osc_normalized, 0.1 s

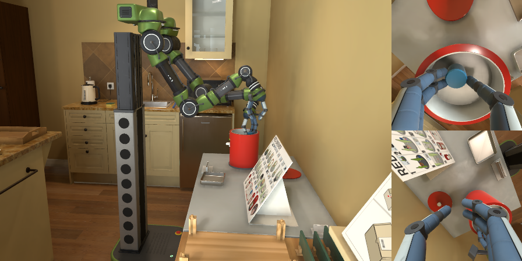R 623 -178 332, 1 0 -100, -89 45 -1, 20, tips 0 -19 146, 12 18 147, -12 18 147. L 599 -3 206, 0 0 -100, -67 -74 0, 32, tips 0 25 145, 12 -25 146, -12 -23 146. Base. Camera 485 -1899 656, -10 97 -23, 99 11 1

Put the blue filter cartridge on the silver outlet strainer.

[0.000, 0.000, 0.000, 0.000, 0.000, 0.000, 0.69, 0.000, 0.000, 0.000, 0.000, 0.000, 0.000, 0.000, 0.000, 0.000, 0.000, 0.000, 0.000, 0.000, 0.000, 0.000, 0.73, 0.000, 0.017, 0.007, 0.000, -0.011, 0.006, 0.000, -0.017, 0.005, 0.000, 0.000, 0.000]
